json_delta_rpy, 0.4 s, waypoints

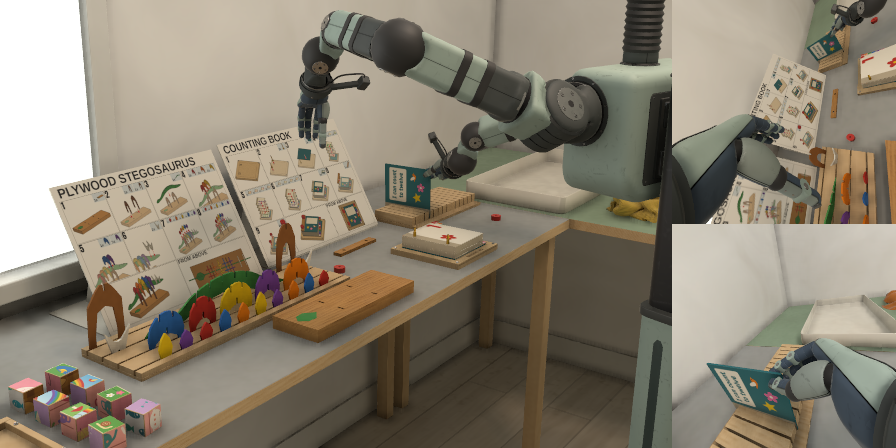R 755 -142 131, 84 20 -50, 24 -97 1, 0, tips 13 34 104, 21 44 105, 3 44 105, -8 34 49. L 530 372 325, 0 0 -100, -91 41 1, 81, tips 13 10 103, 18 -89 104, 3 -89 105, -11 -90 102. Base. Camera -914 1408 694, 76 -57 -30, -60 -80 0

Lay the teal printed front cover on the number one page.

{"right": {"position": {"x": 0.3, "y": -0.6, "z": 36.9}, "rotation": {"roll": -0.3, "pitch": 0.1, "yaw": 0.5}, "thumb": {"thumb_x": 2.4, "thumb_y": 19.3, "thumb_z": -8.9}, "index": {"index_x": -3.4, "index_y": -9.6, "index_z": -4.7}, "middle": {"middle_x": 1.0, "middle_y": -8.9, "middle_z": -5.3}, "ring": {"ring_x": 0.0, "ring_y": 1.0, "ring_z": -1.7}}, "left": {"position": {"x": -0.1, "y": 0.0, "z": 0.0}, "rotation": {"roll": -0.3, "pitch": -0.7, "yaw": -0.4}}, "base": {"forward": 0.1, "left": 0.1, "turn_left": 0.1}}
